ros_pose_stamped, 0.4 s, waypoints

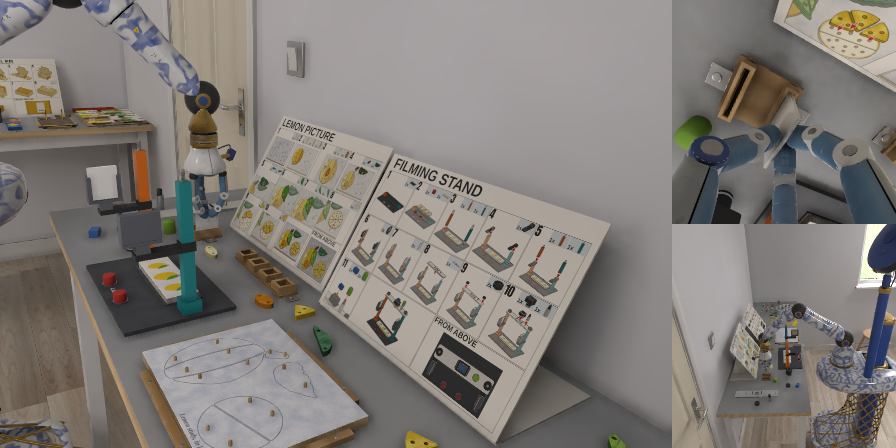R 576 -95 68, 0 0 -100, -1 -100 0, 5, tips 0 -12 147, 8 5 147, -8 5 148. Base. Camera 167 -1270 476, 51 79 -33, 85 -53 4
pose: {position: {x: 0.5761, y: -0.0949, z: 0.0684}, orientation: {x: -1.000, y: 0.006, z: -0.002, w: 0.001}}
gripper: {position: 0.0048}
thumb: {thumb_x: 0.0000, thumb_y: -0.0119, thumb_z: 0.1473}
index: {index_x: 0.0084, index_y: 0.0055, index_z: 0.1473}
middle: {middle_x: -0.0076, middle_y: 0.0053, middle_z: 0.1476}
base: {forward: 0.0000, left: 0.0000, turn_left: 0.000}

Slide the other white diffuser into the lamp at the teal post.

pose: {position: {x: 0.5762, y: -0.0948, z: 0.0709}, orientation: {x: -1.000, y: 0.006, z: -0.002, w: 0.001}}
gripper: {position: 0.0131}
thumb: {thumb_x: 0.0000, thumb_y: 0.0106, thumb_z: 0.1347}
index: {index_x: -0.0159, index_y: -0.0090, index_z: 0.1282}
middle: {middle_x: 0.0158, middle_y: -0.0090, middle_z: 0.1275}
base: {forward: -0.0001, left: 0.0000, turn_left: 0.000}
